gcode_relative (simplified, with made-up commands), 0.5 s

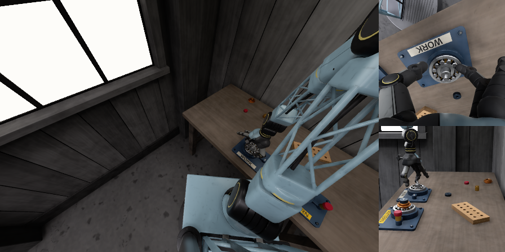R 405 -160 941, -1 0 -100, 94 35 -1, 66, tips 0 -45 171, 30 125 157, 0 43 173, -30 123 159. Base. Camera 13 209 1689, 58 5 -81, 9 -100 0

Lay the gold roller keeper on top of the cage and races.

G91 G1 X22.8 Y-21.9 Z-3.6 A0.0 B-0.3 C5.9 S65.0
